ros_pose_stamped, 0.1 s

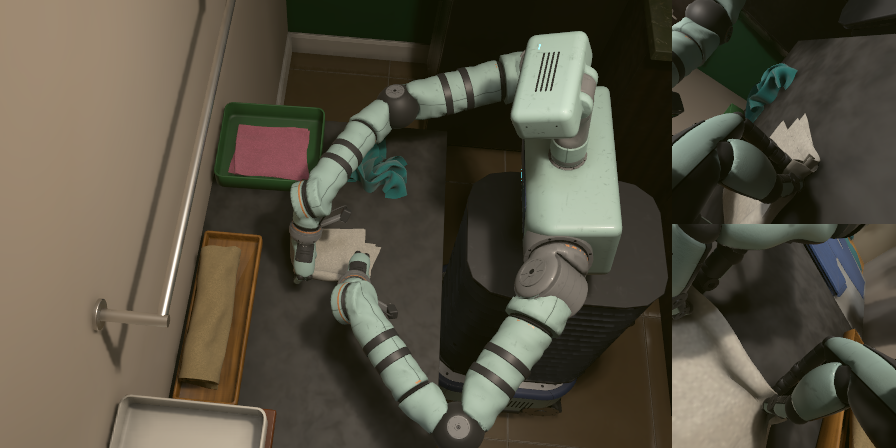R 552 168 22, 14 -10 -98, 0 99 -10, 0, tips 13 30 105, 14 42 105, 2 39 105. L 435 159 23, 5 -17 -98, 0 99 -17, 0, tips 11 -29 105, 14 -42 105, 3 -41 105. Base. Camera 444 799 1471, 3 -46 -89, -100 -9 2
right_pose: {position: {x: 0.5519, y: 0.1678, z: 0.0218}, orientation: {x: -0.005, y: 0.996, z: -0.051, w: 0.071}}
right_gripper: {position: 0.0000}
right_thumb: {thumb_x: 0.0131, thumb_y: 0.0296, thumb_z: 0.1053}
right_index: {index_x: 0.0142, index_y: 0.0417, index_z: 0.1049}
right_middle: {middle_x: 0.0024, middle_y: 0.0393, middle_z: 0.1051}
left_pose: {position: {x: 0.4347, y: 0.1586, z: 0.0229}, orientation: {x: -0.001, y: 0.996, z: -0.086, w: 0.026}}
left_gripper: {position: 0.0001}
left_thumb: {thumb_x: 0.0114, thumb_y: -0.0288, thumb_z: 0.1047}
left_index: {index_x: 0.0143, index_y: -0.0418, index_z: 0.1051}
left_middle: {middle_x: 0.0031, middle_y: -0.0412, middle_z: 0.1053}
base: {forward: 0.0000, left: 0.0000, turn_left: 0.000}

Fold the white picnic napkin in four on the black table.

right_pose: {position: {x: 0.5529, y: 0.1662, z: 0.0210}, orientation: {x: -0.005, y: 0.996, z: -0.051, w: 0.071}}
right_thumb: {thumb_x: 0.0141, thumb_y: 0.0494, thumb_z: 0.0972}
right_index: {index_x: 0.0168, index_y: 0.0297, index_z: 0.0996}
right_middle: {middle_x: 0.0040, middle_y: 0.0340, middle_z: 0.1023}
left_pose: {position: {x: 0.4353, y: 0.1568, z: 0.0223}, orientation: {x: -0.002, y: 0.996, z: -0.086, w: 0.026}}
left_gripper: {position: 0.0000}
left_thumb: {thumb_x: 0.0141, thumb_y: -0.0485, thumb_z: 0.0974}
left_index: {index_x: 0.0159, index_y: -0.0303, index_z: 0.1003}
left_middle: {middle_x: 0.0035, middle_y: -0.0362, middle_z: 0.1025}
